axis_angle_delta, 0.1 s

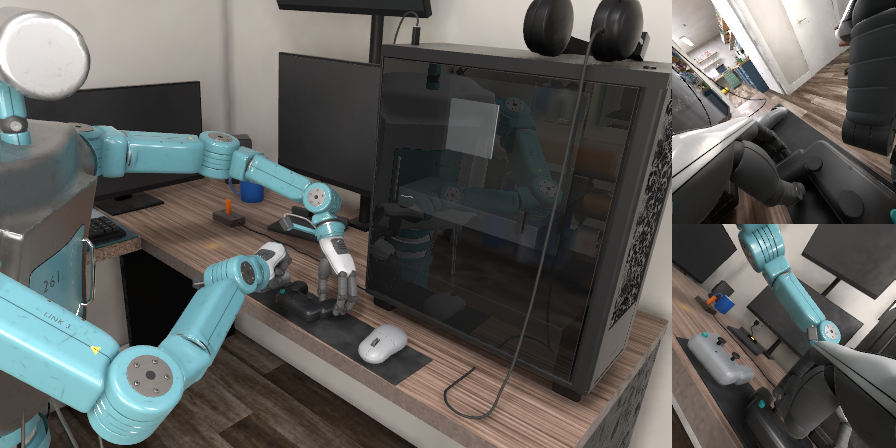R 511 190 73, 24 53 -81, 33 74 59, 0, tips 21 44 81, 17 48 124, 6 44 74. L 620 174 27, -13 -15 -98, -59 81 -5, 36, tips 15 -19 125, 21 -71 126, 4 -71 126. Camera 575 -824 602, 4 93 -37, 100 -3 4

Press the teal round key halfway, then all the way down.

right position: 0.1 0.4 -0.5; thumb: 0.0 0.0 0.0; index: 0.0 0.0 0.1; middle: 0.0 0.0 0.0
left position: 0.0 0.0 0.0; gripper: 2.1; thumb: 0.0 -0.5 -0.1; index: 0.0 0.3 -0.1; middle: 0.0 0.1 -0.1
